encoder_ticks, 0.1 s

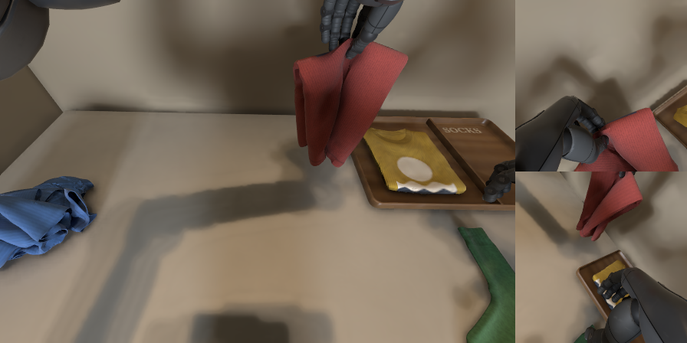R joints 124 104 -79 128 105 -79 3, 358 -356 943, 1 0 -100, 91 42 0, 55, tips 15 12 124, 21 82 125, 4 82 125, -12 82 122, -28 84 109. L joints 142 -5 -95 76 74 -80 79, 563 -125 1080, 33 -3 -95, -94 8 -33, 0, tips 15 -44 122, 21 -59 125, 4 -58 126, -13 -52 122, -28 -54 110. Torso joints 139. Base. Head 0 36. Camera 199 25 1210, 65 -2 -76, 0 -100 2
3454,3226,1150,3506,3244,1151,2083,55,15,12,124,21,82,125,4,82,125,-12,82,122,-28,84,109,3660,1989,972,2910,2888,1142,2945,0,15,-44,122,21,-59,125,4,-58,126,-13,-52,122,-28,-54,110,139,0,0,2048,2047,2453

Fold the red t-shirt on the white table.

3453,3226,1148,3506,3243,1154,2083,55,15,12,124,21,81,125,4,81,125,-12,82,122,-28,84,109,3649,1960,980,2879,2862,1118,2959,0,18,-62,114,20,-44,120,4,-51,122,-13,-52,122,-28,-55,110,139,0,0,2048,2046,2453
